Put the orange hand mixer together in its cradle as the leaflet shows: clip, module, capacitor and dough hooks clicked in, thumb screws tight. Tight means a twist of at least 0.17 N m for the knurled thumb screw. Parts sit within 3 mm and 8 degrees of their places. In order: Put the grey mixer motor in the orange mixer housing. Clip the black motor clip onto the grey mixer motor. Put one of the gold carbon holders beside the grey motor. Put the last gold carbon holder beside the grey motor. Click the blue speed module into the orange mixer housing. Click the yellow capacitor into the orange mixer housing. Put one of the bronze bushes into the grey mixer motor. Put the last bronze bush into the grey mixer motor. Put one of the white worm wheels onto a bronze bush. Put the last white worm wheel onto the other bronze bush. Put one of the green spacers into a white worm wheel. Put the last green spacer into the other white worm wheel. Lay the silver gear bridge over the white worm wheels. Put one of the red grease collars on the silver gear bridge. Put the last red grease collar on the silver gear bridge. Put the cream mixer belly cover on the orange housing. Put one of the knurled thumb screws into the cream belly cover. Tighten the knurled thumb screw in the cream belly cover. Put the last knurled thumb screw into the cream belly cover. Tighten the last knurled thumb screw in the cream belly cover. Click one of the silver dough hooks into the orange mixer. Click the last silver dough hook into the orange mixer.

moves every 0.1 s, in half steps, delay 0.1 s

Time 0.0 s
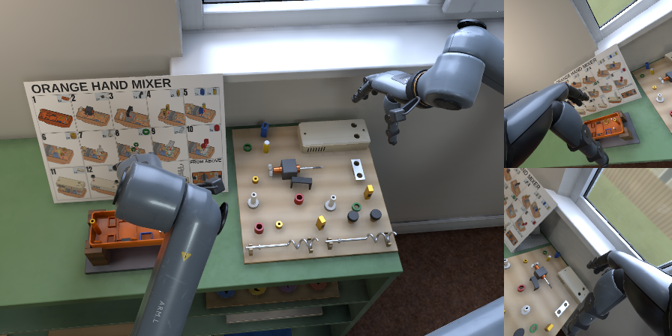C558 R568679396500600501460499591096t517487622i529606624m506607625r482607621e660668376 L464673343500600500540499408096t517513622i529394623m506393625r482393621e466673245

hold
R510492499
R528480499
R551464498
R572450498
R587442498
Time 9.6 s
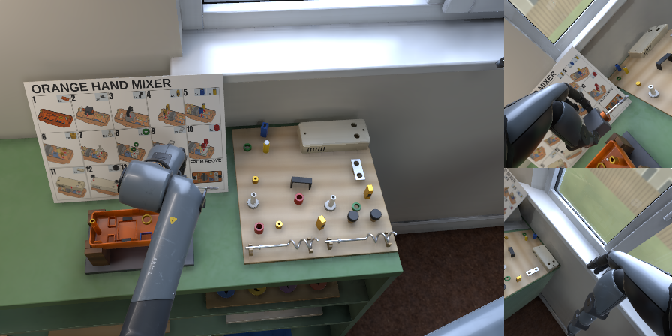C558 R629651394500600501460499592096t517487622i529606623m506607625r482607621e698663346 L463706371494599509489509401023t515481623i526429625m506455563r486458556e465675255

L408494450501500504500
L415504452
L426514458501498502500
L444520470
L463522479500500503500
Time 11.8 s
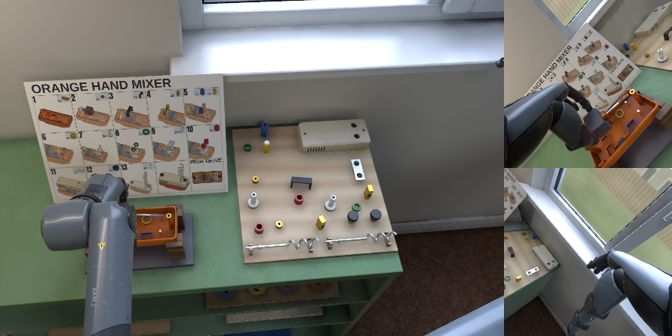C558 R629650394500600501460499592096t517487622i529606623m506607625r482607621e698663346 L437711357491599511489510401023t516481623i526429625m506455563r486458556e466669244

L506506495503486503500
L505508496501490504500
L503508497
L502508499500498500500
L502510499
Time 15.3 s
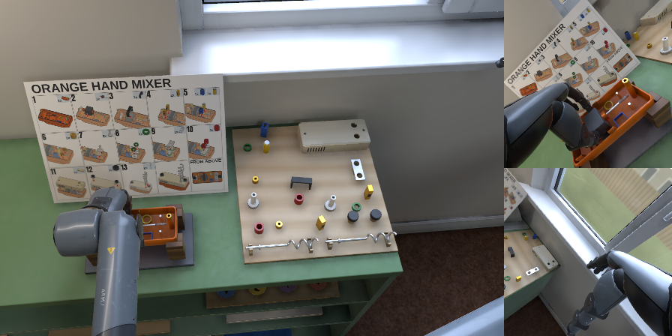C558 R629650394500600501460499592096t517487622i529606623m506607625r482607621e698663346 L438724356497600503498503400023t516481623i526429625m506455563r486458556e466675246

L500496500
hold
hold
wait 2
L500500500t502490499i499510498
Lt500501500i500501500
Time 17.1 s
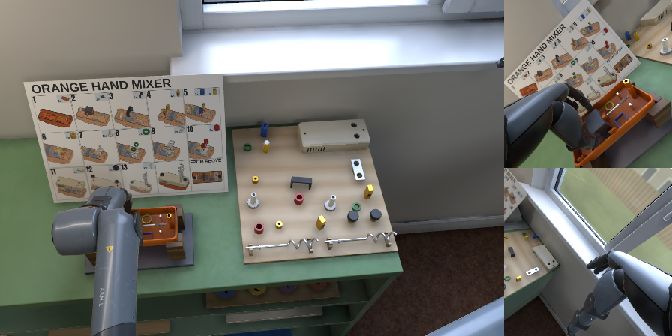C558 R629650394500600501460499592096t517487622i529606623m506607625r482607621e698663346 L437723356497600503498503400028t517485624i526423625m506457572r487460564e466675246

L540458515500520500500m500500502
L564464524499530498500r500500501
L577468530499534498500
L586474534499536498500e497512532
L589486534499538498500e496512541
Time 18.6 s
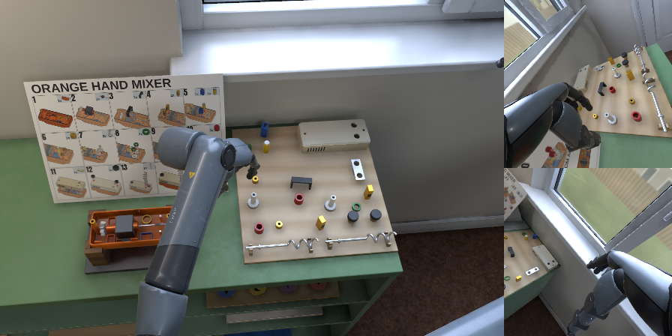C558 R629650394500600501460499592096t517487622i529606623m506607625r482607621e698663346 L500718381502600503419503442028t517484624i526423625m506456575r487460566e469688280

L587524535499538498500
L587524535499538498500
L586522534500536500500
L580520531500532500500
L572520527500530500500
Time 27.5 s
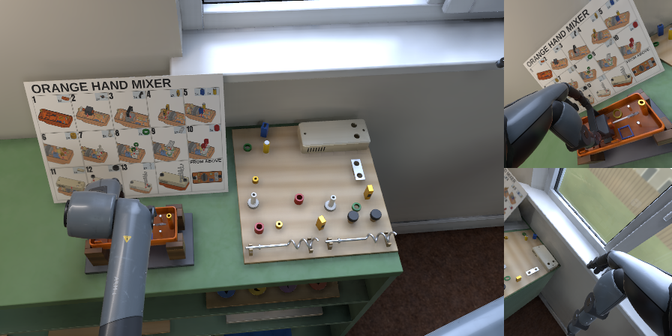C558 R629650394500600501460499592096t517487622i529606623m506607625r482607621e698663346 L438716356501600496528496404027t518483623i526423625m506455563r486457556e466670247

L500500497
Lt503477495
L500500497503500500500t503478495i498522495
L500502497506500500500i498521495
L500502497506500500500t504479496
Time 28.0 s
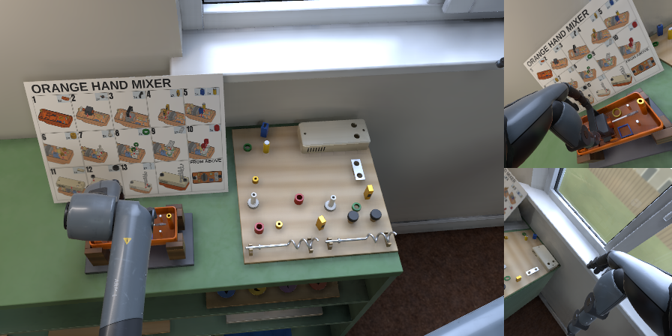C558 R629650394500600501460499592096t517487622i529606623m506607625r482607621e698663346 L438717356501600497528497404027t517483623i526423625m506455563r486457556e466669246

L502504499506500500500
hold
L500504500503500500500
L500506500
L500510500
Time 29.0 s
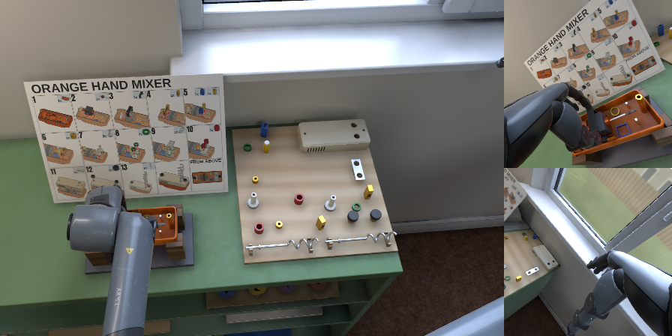C558 R629650394500600501460499592096t517487622i529606623m506607625r482607621e698663346 L438720355501600502528501404027t516483623i526424625m506455563r486457556e466670244

L500508500
hold
hold
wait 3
L500504500
L502508499
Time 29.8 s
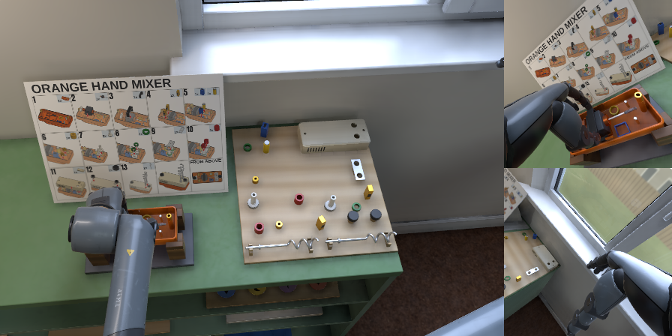C558 R629650394500600501460499592096t517487622i529606623m506607625r482607621e698663346 L438722356501600502528501404027t516483623i526424625m506455563r486457556e466670244

L502512499
L500510500
L500512500
L500516500t505478496i498521495
L500520500
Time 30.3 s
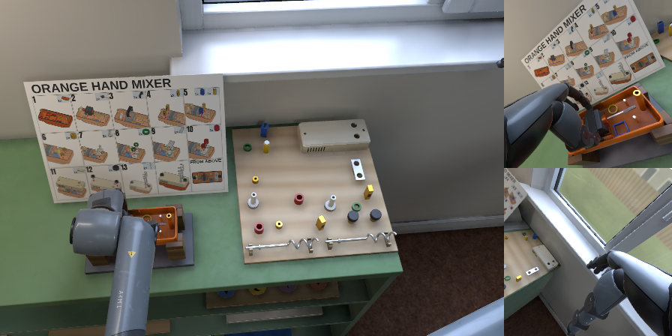C558 R629650394500600501460499592096t517487622i529606623m506607625r482607621e698663346 L438723355500600502528502404027t516483623i526424625m506455563r486457556e466671244

L499524498
Lt505477495i498522495
Lt505476495i498523495
hold
Li498523494
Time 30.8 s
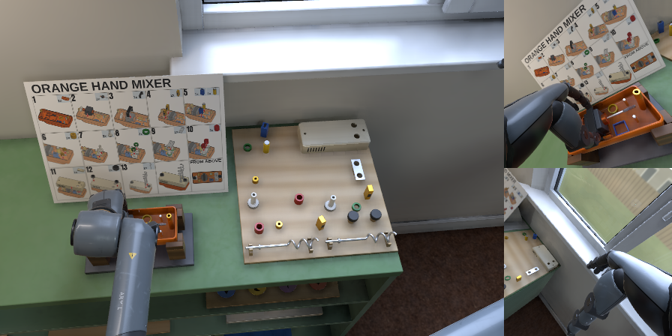C558 R629650394500600501460499591096t517487622i529606623m506607625r482607621e698663346 L438724355500600503528502404027t516483623i526424625m506455563r486457556e466672244

hold
L500516500
L500512500
L500508500
L500504500
L500500500
L500496500
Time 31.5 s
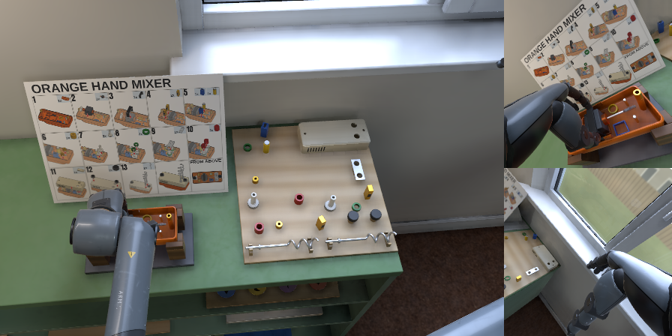C558 R629650394500600501460499592096t517487622i529606623m506607625r482607621e698663346 L438724355501600502528502404027t516483623i526424625m506455563r486457556e466671244

hold
hold
L503496500
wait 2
Lt504481497i498517497
Lt501494499i499506499
Lt500501500i500499500
L500498500t500501500i500499500
Lt500502500i500499500
Lt500502500i500498500
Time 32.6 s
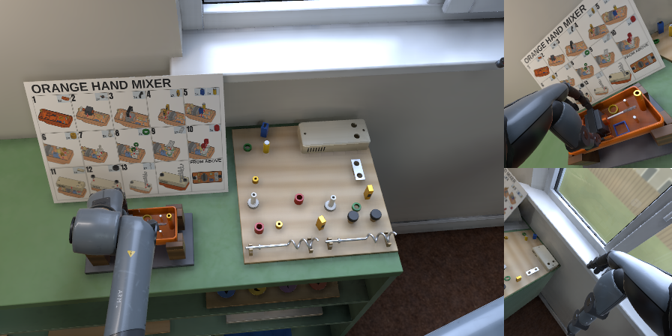C558 R629650394500600501460499592096t517487622i529606623m506607625r482607621e698663346 L438723356501600502528501404031t516486624i526422625m506455563r486457556e466671244

Lt501506500i501495500m500500502r500501502
Lt501505500m500501506r500501505
Lt501503500i500498500m500502507r500501505
Lm500501507r500501505
L500496500t500499500m500500505r500501505
L503480500m500499504r500501504
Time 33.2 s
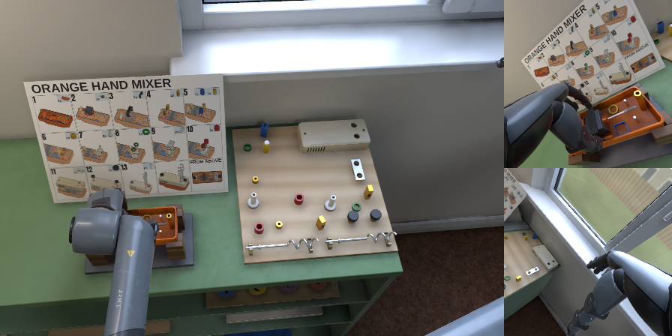C558 R629650394500600501460499592096t517487622i529606623m506607625r482607621e698663346 L438723356501600502528501404037t517491624i527417625m506457571r487458562e466671244

L510466499502498499500r500501503
L537472502502496499500
L565490507502492496500
L586502510502490493500r500500501e502486493
L600508511502488493500
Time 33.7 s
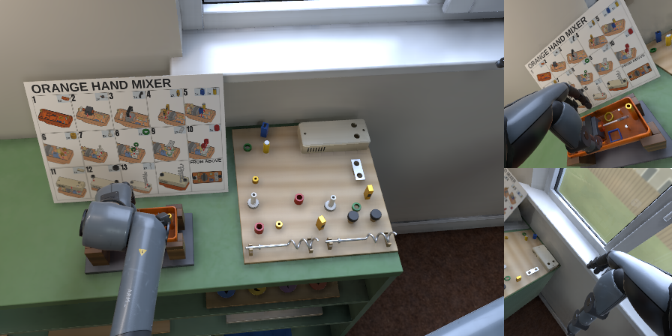C558 R629650394500600501460499592096t517487622i529606623m506607625r482607621e698663346 L445718356502600503531502405037t517490624i527418625m506456575r487460566e467668243

L606508511502488493500
L604512509502488493500
L604510509503488492500
L606508511503488492500
L606508511503488492500
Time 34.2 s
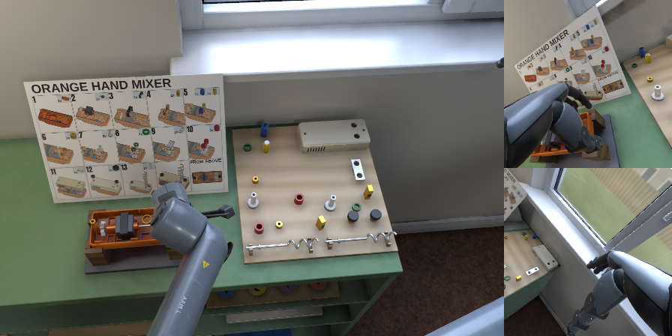C558 R629650394500600501460499592096t517487622i529606623m506607625r482607621e699663346 L473720359508600505542501409037t517490624i527418625m506456575r487460567e466671244

L606510511503488495500
L606510511503488495500
L606508511503488492500e503558558
L604508509503488492500e507556566
L606510511502488493500e514558576
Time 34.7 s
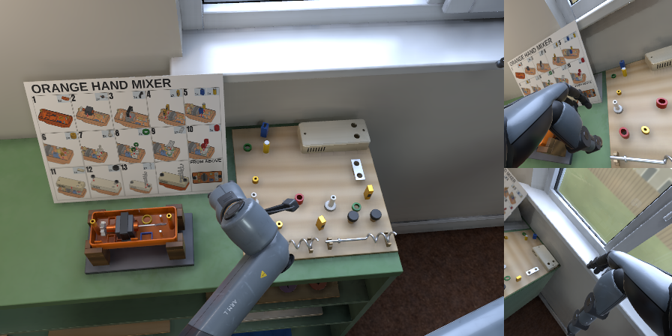C558 R629650394500600501460499592096t517487622i529606623m506607625r482607621e698663346 L502722362513599510552501415037t517490624i527418625m506456575r487460567e466686255

L606510511502488493500
R500500500 L603510511502488493500
L597510510503488495500
L589508510503490495500
L578510506503490495500
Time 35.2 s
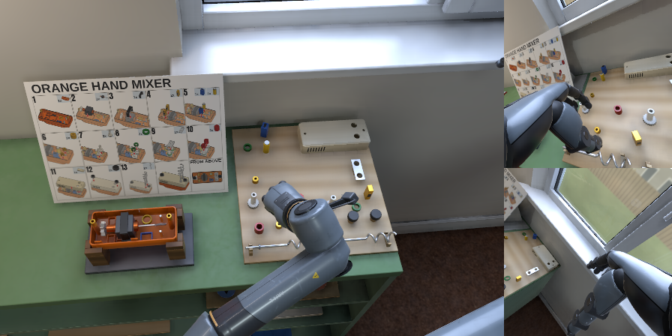C558 R629650394500600501460499592096t517487622i529606623m506607625r482607621e698663346 L530725365518597514562500422037t517490624i527418625m506456575r487460567e473701277

L566512506503492495500e532522552
L549516505
L532520503500498497500
L517514501
L506506500
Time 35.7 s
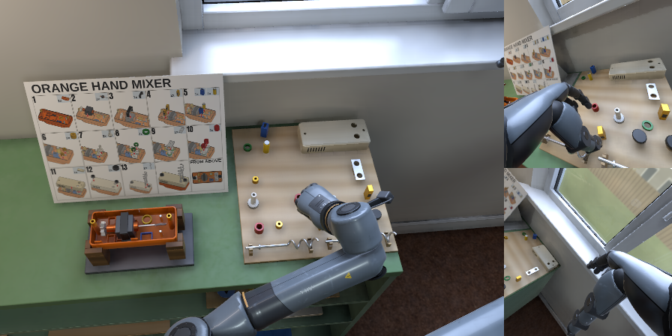C558 R629650394500600501460499592096t517487622i529606623m506607625r482607621e699663346 L546728367520596517567499426037t517490624i527418625m506456575r487460567e481708289

hold
hold
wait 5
L497500500
hold
hold
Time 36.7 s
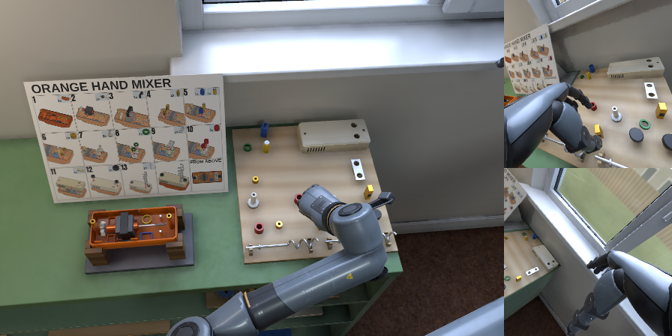C558 R629650394500600501460499592096t517487622i529606623m506607625r482607621e698663346 L546729367521596517567499426037t517490624i527418625m506456575r487460567e482708289

hold
Lt500495500i499506500
Lt500490500i499511500
Lt500489500i499512500
Lt500491500i499505500
Lt500498500i500503500
Lt500498500
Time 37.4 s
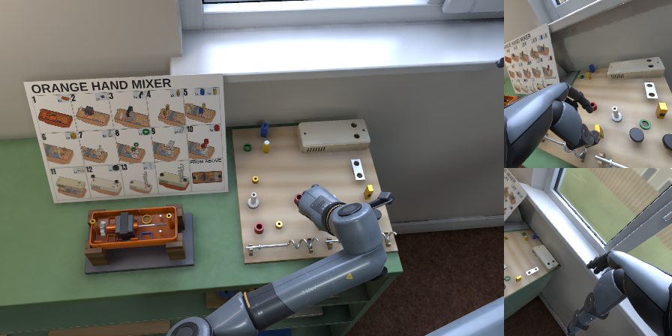C558 R629650394500600501460499592096t517487622i529606623m506607625r482607621e698663346 L546729367521596517567499426020t517479624i526429625m506456575r487460567e482708289

Li500504499
Lt501491498i499511497m500500498r500500498
L500508500t500497500i500502500m500500501r500500499
L500524500500502500500t500501500i501496501m500500501r500500501
L500534500r500500501
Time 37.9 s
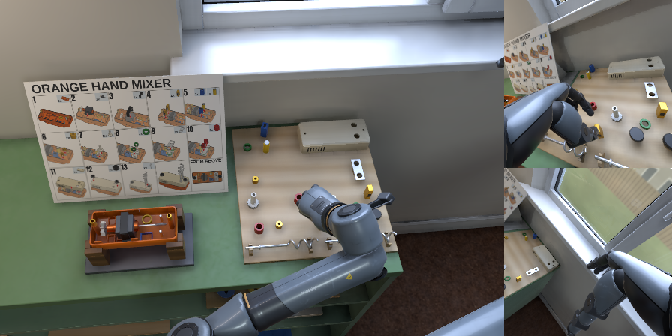C558 R629650394500600501460499592096t517487622i529606623m506607625r482607621e698663346 L546730367521596517567499425011t517474623i525435624m506456574r487460566e482708289

L500534500500502500500
L498530501
L499528498
L499520498
L500508500
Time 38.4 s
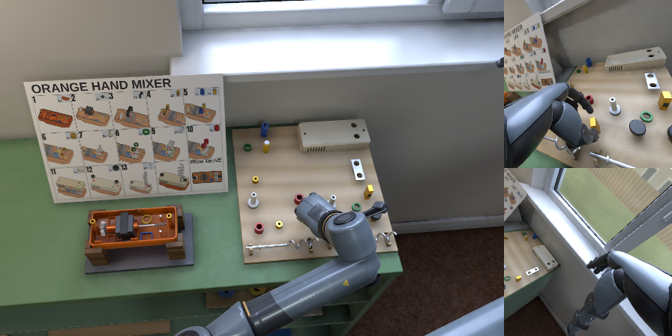C558 R629650394500600501460499592096t517487622i529606623m506607625r482607621e698663346 L546739367521596516566498425017t517477623i526430625m506456575r487460567e482711286

hold
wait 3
Lt500494500i500505500
Lt500489500i499510500
Lt500491500
Lt500496499i500503499m500500499r500500499
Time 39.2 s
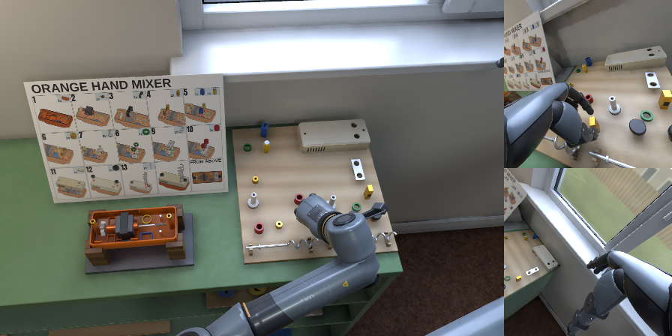C558 R629650394500600501460499592096t517487622i529606623m506607625r482607621e698663346 L546739367521596516566499425010t517472623i525435625m506456575r487460567e482711285

Lt501493498i500507497m500500497r500500497
Lt501489497i499510496
L499490498m500500497r500500497
L497472500m500500497r500500497
L482458500498504501500m500500497r500500497e484476503
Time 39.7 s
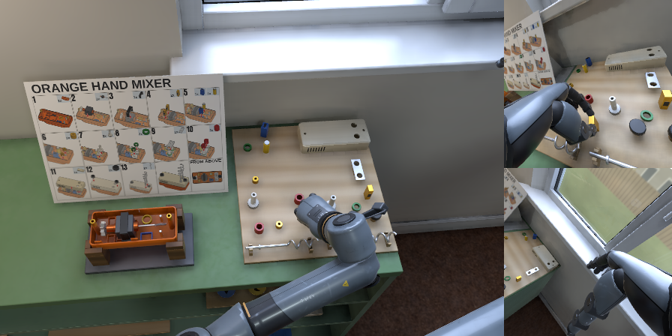C558 R629650394500600501460499592096t517487622i529606623m506607625r482607621e698663346 L546739367521596516566498425003t516467623i525439624m506456572r487460564e482711285

L456456499497506503500t503491497m500500497r500500497e470464484
L431456497497506503500m500500497r500500497e460458461
L415454495496508501500e455450446
L407452494496508501500m500500497r500499498
L405452495495508504500
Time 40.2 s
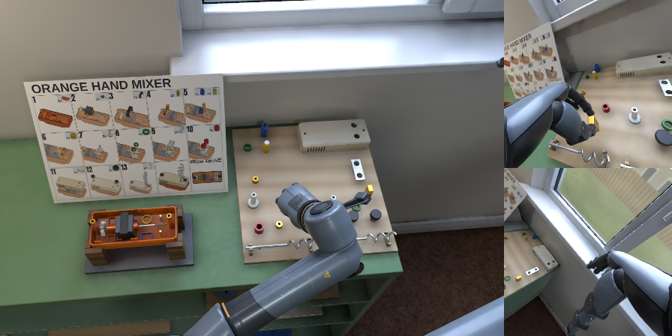C558 R629650394500600501460499592096t517487622i529606623m506607625r482607621e698663346 L533727366520597513562498422003t516467623i525439624m506456567r487460559e474701279

L405454495495508504500m500500497r500499498
L404454497497508503500
L402458498497508503500
L403460495495508504500m500499499r500499499
L403462495495508504500
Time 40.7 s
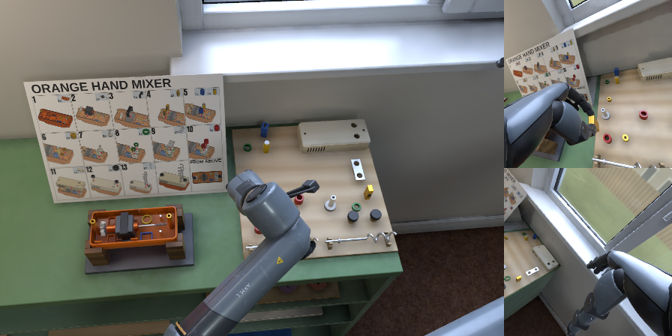C558 R629650394500600501460499592096t517487622i529606623m506607625r482607621e698663346 L507715365519598508556496417003t516467623i525439624m506456564r487458557e466687263

L400466495495508504500
L398472496495508504500
L398476496495508504500
L395480496495508504500e500470479
L394482495498508504500
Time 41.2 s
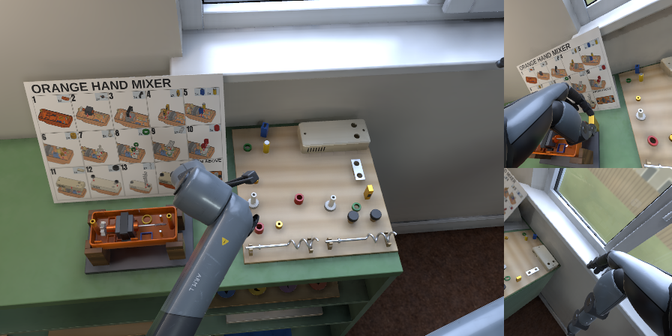C558 R629650394500600501460499592096t517487622i529606623m506607625r482607621e698663346 L479707364516599503549494413004t516467623i525439624m506455563r486458556e465677253

L394486495498508504500
L395492496497508505500
L397494498497508505500
L398496496497508505500
L408502496497506503500
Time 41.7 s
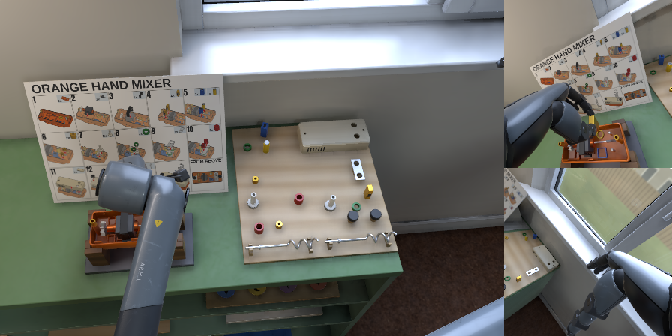C558 R629650394500600501460499592096t517487622i529606623m506607625r482607621e699663346 L451704363513599499542494410004t516467623i525439624m506455563r486458556e465673253

L424512495498506504500
L442526498498506504500
L458542497498504504500
L473550500498504504500
L486548499
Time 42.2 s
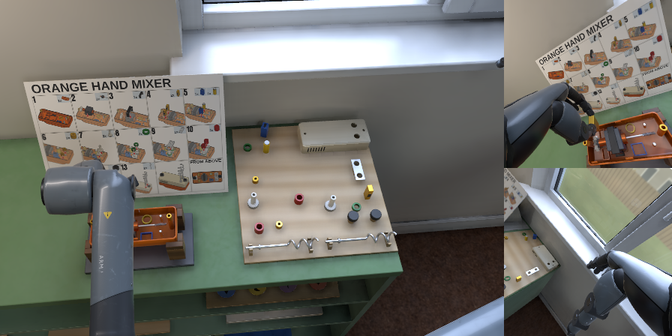C558 R629650394500600501460499592096t517487622i529606623m506607625r482607621e699663346 L432709362510599496537493407004t516467623i525439624m506455563r486458556e465676257

L496532498
L502514499
hold
hold
hold
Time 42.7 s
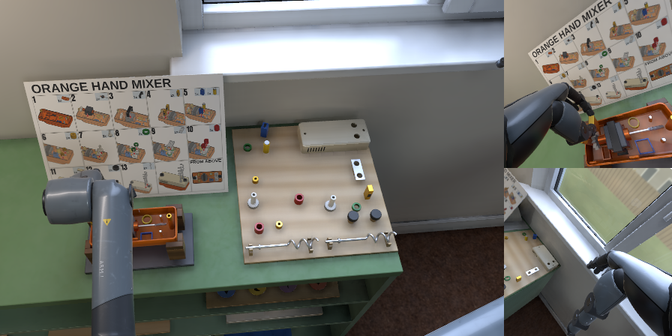C558 R629650394500600501460499592096t517487622i529606623m506607625r482607621e699663346 L430716362509600496536493407004t516467623i525439624m506455563r486458556e465679257

L500500500
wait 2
L502502499500498500500
L500504497499494498500
L502506496499492498500
L502508496499492498500t503490497
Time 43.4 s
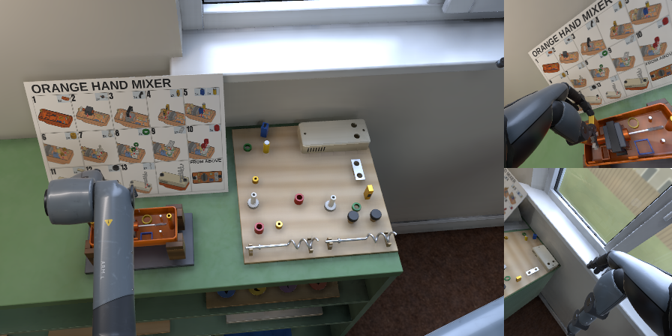C558 R629650394500600501460499592096t517487622i529606623m506607625r482607621e699663346 L430717361509599495538492408004t516467623i525439624m506455563r486458556e465679257

L500510497
L499510498
L500510500
L500508500
L500508500
